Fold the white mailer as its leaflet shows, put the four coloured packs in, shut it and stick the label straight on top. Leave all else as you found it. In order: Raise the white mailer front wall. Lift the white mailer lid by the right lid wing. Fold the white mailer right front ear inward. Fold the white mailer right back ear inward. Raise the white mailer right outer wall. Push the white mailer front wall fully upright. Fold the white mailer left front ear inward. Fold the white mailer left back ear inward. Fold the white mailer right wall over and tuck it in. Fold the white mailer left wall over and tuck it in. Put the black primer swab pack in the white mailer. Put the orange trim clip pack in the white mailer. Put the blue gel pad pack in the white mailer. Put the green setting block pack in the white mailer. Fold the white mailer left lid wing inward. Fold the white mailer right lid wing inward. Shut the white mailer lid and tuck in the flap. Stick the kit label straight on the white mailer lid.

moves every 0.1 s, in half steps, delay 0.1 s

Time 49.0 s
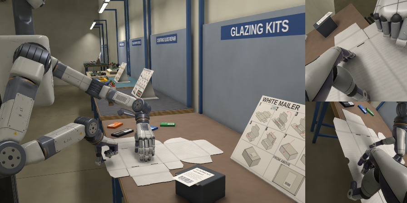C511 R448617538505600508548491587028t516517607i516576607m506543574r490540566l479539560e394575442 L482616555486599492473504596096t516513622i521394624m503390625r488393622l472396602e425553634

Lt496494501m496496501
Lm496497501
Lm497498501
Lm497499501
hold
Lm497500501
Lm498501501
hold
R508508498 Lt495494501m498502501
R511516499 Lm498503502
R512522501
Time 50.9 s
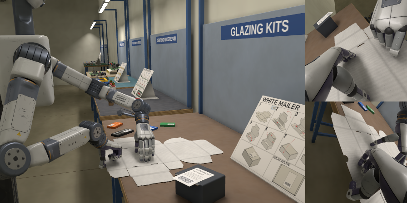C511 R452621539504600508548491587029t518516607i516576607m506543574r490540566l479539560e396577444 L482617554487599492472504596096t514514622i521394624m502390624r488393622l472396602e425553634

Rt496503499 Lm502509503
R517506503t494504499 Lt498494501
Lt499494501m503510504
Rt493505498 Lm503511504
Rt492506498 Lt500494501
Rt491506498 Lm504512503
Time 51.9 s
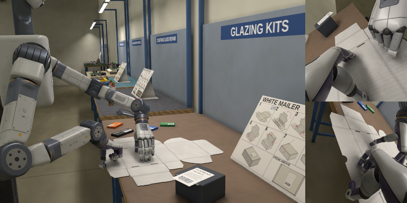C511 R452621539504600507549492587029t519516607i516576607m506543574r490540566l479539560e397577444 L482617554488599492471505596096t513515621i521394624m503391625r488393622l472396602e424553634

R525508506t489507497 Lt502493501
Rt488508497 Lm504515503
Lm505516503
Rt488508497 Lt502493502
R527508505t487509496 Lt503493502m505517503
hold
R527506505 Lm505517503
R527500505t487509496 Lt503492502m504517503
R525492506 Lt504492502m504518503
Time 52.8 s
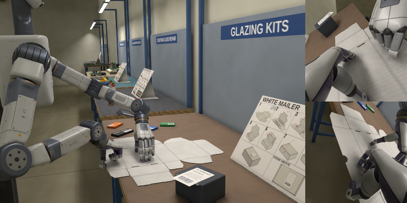C511 R452621539503600507549492587028t518517607i516576607m506543574r490540566l479539560e397577445 L482617554488599491471505596096t513515621i521394624m504392625r488393622l472396602e425553634

R527484505
R525478506
R529472506 Lm502517503
R532470507t489508494 Lt504493502
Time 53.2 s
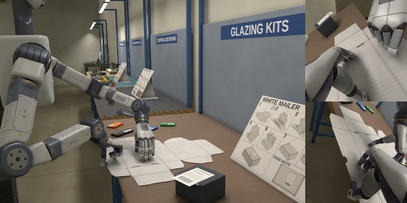C511 R452618539504600507549492587028t516517608i516576607m506543574r490540566l479539560e398577444 L482617554488599492471505596096t514515621i521394624m506393625r488393622l472396602e425553634

R537468509 Lm501517503
R542468509
R547470511 Lt505493502
R545478510501498497500t490508494
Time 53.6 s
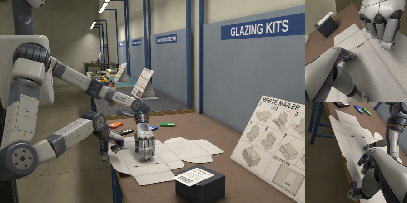C511 R455611540504600507549492587028t515517607i516576607m506543574r490540566l479539560e402578445 L482617554488599491471505596096t513515621i521394624m504394625r488393622l472396602e425553634

R529502506t491508494
R509526500500498500500t493505496
R494538496 Lt506493502
R491536495t496502498 Lt507493502m502517504
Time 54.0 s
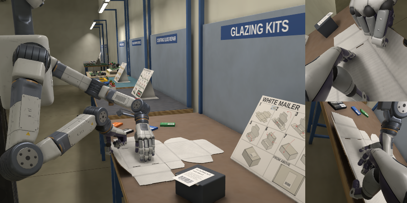C511 R456608540505600507549492587023t512522604i516576607m506543574r490540566l479539560e404578445 L482617554488599491472505596096t513515621i521394624m504394625r488393622l472396602e425553634

R487526495t496500499
R484516494
Rt498498500 Lt507493501
R499502498t502496501 Lm501516503
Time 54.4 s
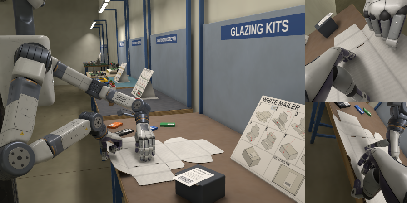C511 R452613539505600507549491587022t509523603i516576607m506543574r490540566l479539560e398576443 L483616554488599491472506596096t515515621i521394624m505394626r488393622l472396602e425553634

R502500499t504496501
Rt506496502
Rt505497501
Rt504498501 Lt505493502m500516502
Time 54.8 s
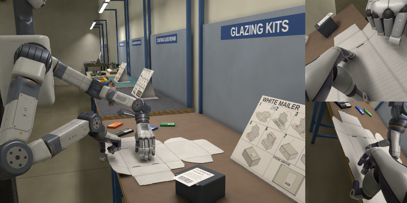C511 R451613538505600508548491587025t512520605i516576607m506543574r490540566l479539560e398576442 L483616554488599491472505596096t515515621i521394624m505394626r488393622l472396602e425553634

R502502499
R500502500 Lm499516502
hold
hold
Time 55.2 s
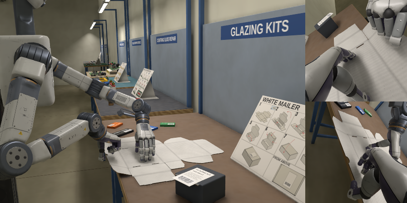C511 R451613538505600508548491587027t516518606i516576607m506543574r490540566l479539560e398576442 L482616554488599491472505596096t515516621i521394624m505394625r488393622l472396602e425553634

hold
Lt506491503m500515503
hold
Lt506491502m500514503
hold
Lt506491502
Lt506492502
hold
Lt506493502
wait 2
Lt506493502
Lm500514503
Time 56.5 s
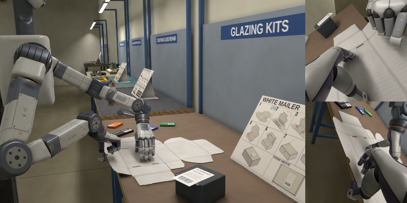C511 R451613538505600508548491587027t516518606i516576607m506543574r490540566l479539560e398576442 L482616554488599491473505596096t515515621i521394624m504394625r488393622l472396602e425553634

hold
Lm500513503
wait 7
Lt507493502m500513503
hold
Lm500512503
hold
hold
hold
hold
L500518504
L518494509505498506500
L553484528506498499500m500512502
L584482551508498494500t496502500e528468480
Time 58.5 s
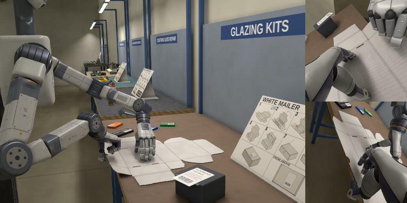C511 R451613538504600508548491587027t516518606i516576607m506543574r490540566l479539560e398576442 L484616554486599492473504596096t521509623i521394624m505398627r488393622l472396602e425553633

L595482561506498490500t494503500m500494498e533466471
L589488557506498488500t495503500m500490498
L566506542505498491500m500490498
L540522523504498494500
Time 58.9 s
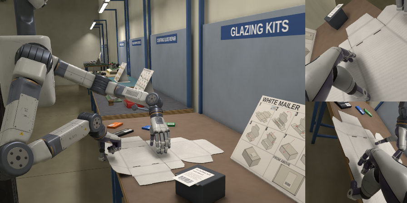C511 R451613538504600508548491587027t516518606i516576607m506543574r490540566l479539560e398576442 L502612566493600496472502596096t516512623i521394624m504400626r488393622l472396602e431547628

L519526511
L506522504
L500520500
R500506500501500497500 L498524501
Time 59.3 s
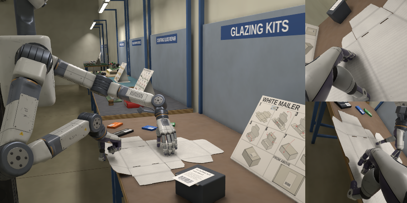C511 R451613538504600508548491587027t516518606i516576607m506543574r490540566l479539560e398576442 L508616569495600497471502596096t516512623i521394624m504395625r488393622l472396602e433547622

R501522497505498487500 L498524501m499498501
R503538496508498474500 Lt499500500
R518534500507498477500
R532518507504498485500 Lm499497501
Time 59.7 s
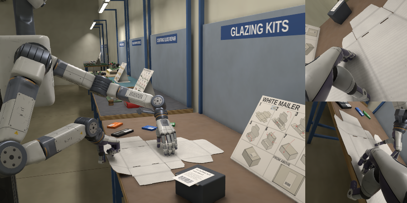C511 R451617538514598511546484587027t516518606i516576607m506543574r490540566l479539560e393574441 L508617569497600496471503596096t516513623i521394624m505395625r488393622l472396602e433548622

R540484510e519510511
R536450512e529510510 Lm499496501
R536430510e542510509 Lm499496501
R537428509t499500500e551510509
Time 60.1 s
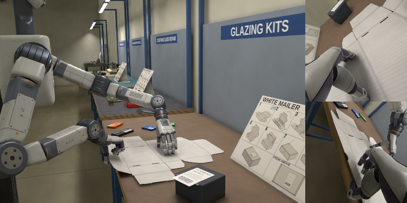C511 R457613540521597512544479587028t517517607i516576607m506543574r490540566l479539560e395576443 L508617569497600495471504596096t515513623i521394624m504395625r488393622l472396602e433548622

R541426512502500499500e557510513 Lm499495501
R545428512503500496500 Lt500499500
R548430513502500495500 Lm499495500
R553432515501500493500t498501499 Lm499495500
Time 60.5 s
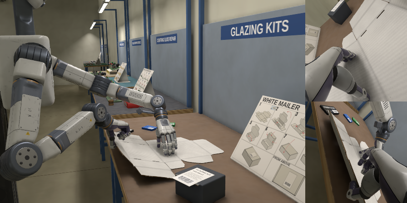C511 R464598542522597513544478587028t517517607i516576607m506543574r490540566l479539560e406578445 L508616569497600495471504596096t515512623i521394624m504395626r488393622l472396602e433548622

R559436517503500492500t497502499 Lm499495500
R564438518503500492500
R575442522503500492500
R576448521503500492500
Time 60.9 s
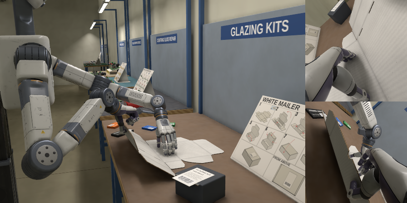C511 R475584545528595515543474586027t516518606i516576607m506543574r490540566l479539560e420579450 L508617570497600495471504596096t515512623i521394624m504394625r488393622l472396602e433548622

R528486507500500500500
R470526488499500507500t499500500
R441552477498500510500 Lm499494500
R439560478498500510500 Lt500499500
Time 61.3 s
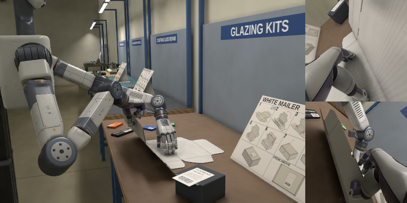C511 R480580547529595515543473586027t515518606i516576607m506543574r490540566l479539560e426578453 L508617570497600495471504596096t515512623i521394624m504394625r488393622l472396602e433548622

R445566482496498511500e427498472 Lt500499500
R449568482496498511500e428496474 Lt500498500
R459562484e438494476 Lt500497500
R470552488500500504500t501499500e454494482 Lt500496501
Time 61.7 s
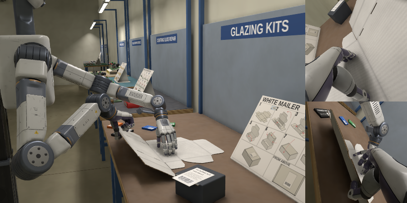C511 R466593543522597513544478587027t515518606i516576607m506543574r490540566l479539560e410578446 L508617570497600495471504596096t515512623i521394624m504394625r488393622l472396602e433548622

R486532493e473496490
Re492498497
hold
R504502500
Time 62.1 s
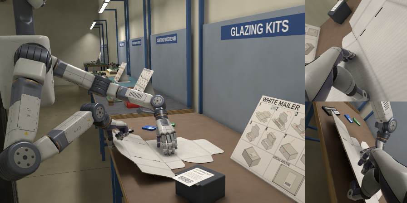C511 R461600541521597513544479587028t516517606i516576607m506543574r490540566l479539560e403577444 L508617570497600496471503596096t515511623i521394624m504393625r488393622l472396602e433548622

hold
Lm499496500
R502508499 L496516497
R494534496 L491490495
R483560492 L483466488502500508500
R479572492 L473460475493502519500t501500500m500501500
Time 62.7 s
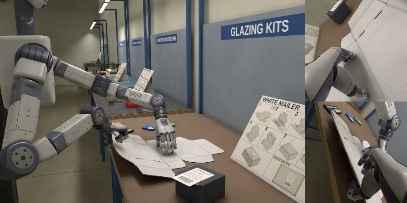C511 R461604541520597513544479587028t516517606i516576607m506543574r490540566l479539560e401577443 L507615569496600497471502596096t515509623i521394624m503390625r488393622l472396602e432548624

R477568493 L458474467489502527500t500503500m501504500e507490492
R487542495 L452490459485502534500t500504500
R497516499 L458504462486500531500
L473524475490500520500
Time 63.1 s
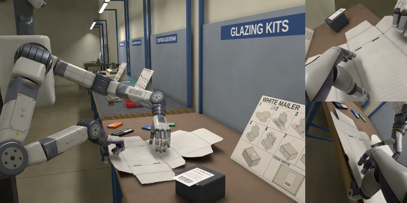C511 R457615540521597513544479587028t516517606i516576607m506543574r490540566l479539560e394575442 L498610562476596488471504596096t515512623i521394624m504393625r488393622l472396602e433547623

L485534487494500512500
L494532496e505502478
L499526498e506496484
L501522502
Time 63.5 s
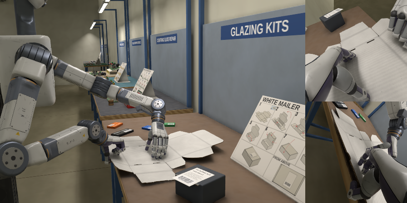C511 R457615540520597513544479587028t516517606i516576607m506543574r490540566l479539560e394575442 L494616559469594485471506595096t516512623i521394624m504393625r488393621l472396602e433549618

L498528501
L498536501t498499500
R507496501 L496542502m499500500r497499500
R520478504t500501500 L495542504t496497501m498500500
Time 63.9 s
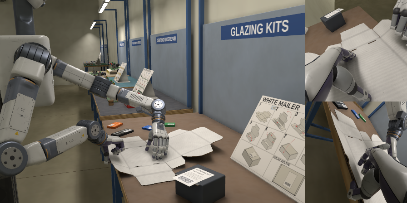C511 R457615540521597513544479587028t516517606i516576607m506543574r490540566l479539560e394575442 L495616558470594484471507595096t518515622i521394624m505394625r491394621l472396602e434549616

R536462510 Lt495496501
R549458514500500496500 Lt494495501
R556464516503500492500 Lt493495501m497499501r495498501
R561472517503500488500
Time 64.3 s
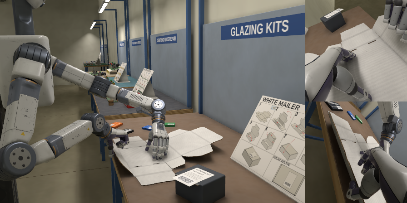C511 R463608542523596514544477587028t518517607i516576607m506543574r490540566l479539560e400577444 L495616558471594484471507595096t519515622i521394624m505394625r491394621l472396602e434549615

R566484518504498485500 Lt492494501r494498501
R568498521502492486500t497502499 Lt492494501m497499501r494498500
R566512522498486492500 Lt491493501r493499500
R559522521495480503500
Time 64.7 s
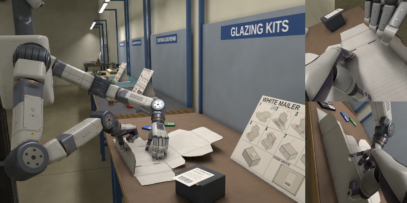C511 R474605546532593516538472588028t518517607i516576607m506543574r490540566l479539560e408579447 L495616558471594484471507595096t518515622i521394624m504394625r489392622l472396602e434549616

R547524515493480508500t497502498 Lt491492502m497499501r494501500
R516508501498496501500t497501499 Lt490491502
R487490491507512492500t497501499 Lt490490502r497502500
R465486483507520497500t497500500 Lt489490501
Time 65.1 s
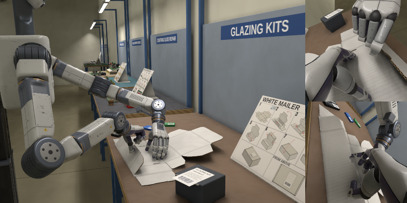C511 R479606548531594516532474591026t516519606i516576607m506543574r490540566l479539560e420576447 L495616558470594484471507595096t518515622i521394624m505394625r486391621l472396602e434549616

R462492480503518505500 Lt488489501r498503501
R463502482500512513500t499499500 Lm497498501
R465512486498504514500t500499500
R465518486496500515500t501499500 Lt488490501r499504501
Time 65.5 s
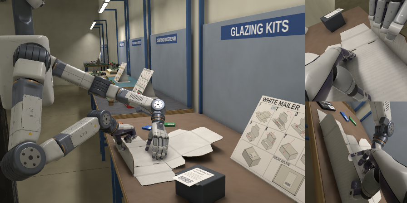C511 R469604544529595515542473586026t514519606i516576607m506543574r490540566l479539560e407578446 L495616558470594484471507595096t517515622i521394624m504394625r485391621l472396602e434549616

R467522487496500515500t501499500 Lt487491501r500505501
R483516492t502499500 Lt487492500
Lt486491500m496499501r500506502
R509504500499500503500
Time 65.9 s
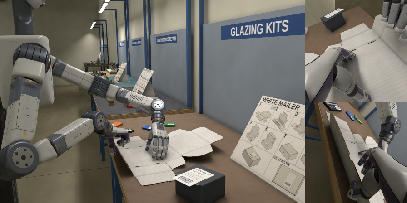C511 R462607542522597513544478587027t516518606i516576607m506543574r490540566l479539560e402577444 L495616558470594484470507595096t517515622i521394624m504394625r486391621l472396602e434549616

Lr501506502
R509504500
Lr501507502
Lt487492500
R512504501 Lt488492500r501508502
